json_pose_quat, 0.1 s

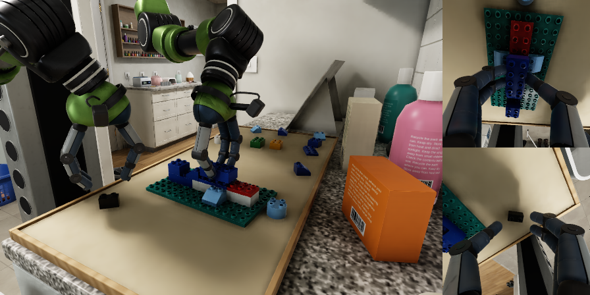R 429 -214 74, -3 -3 -100, -52 -85 4, 43, tips 0 -31 145, 12 30 147, -12 29 147. L 571 -84 72, 1 6 -100, -9 -99 -6, 26, tips 0 21 144, 12 -22 146, -12 -21 146. Base. Camera 794 -476 251, -46 84 -30, 88 48 0
{"right": {"position": [0.429, -0.214, 0.074], "rotation": [0.020, 0.962, -0.273, -0.009], "gripper": 0.043, "thumb": [0.000, -0.031, 0.145], "index": [0.012, 0.030, 0.147], "middle": [-0.012, 0.029, 0.147]}, "left": {"position": [0.571, -0.084, 0.072], "rotation": [0.029, -0.999, 0.044, -0.003], "gripper": 0.026, "thumb": [0.000, 0.021, 0.144], "index": [0.012, -0.022, 0.146], "middle": [-0.012, -0.021, 0.146]}, "base": [0.000, 0.000, 0.000]}

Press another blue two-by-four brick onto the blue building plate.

{"right": {"gripper": 0.044, "thumb": [0.000, -0.031, 0.146], "middle": [-0.012, 0.030, 0.147]}, "left": {"position": [0.568, -0.085, 0.070], "rotation": [0.028, -0.998, 0.048, -0.005], "gripper": 0.011, "thumb": [0.000, 0.000, 0.136], "index": [0.012, -0.005, 0.140], "middle": [-0.012, -0.003, 0.140]}}
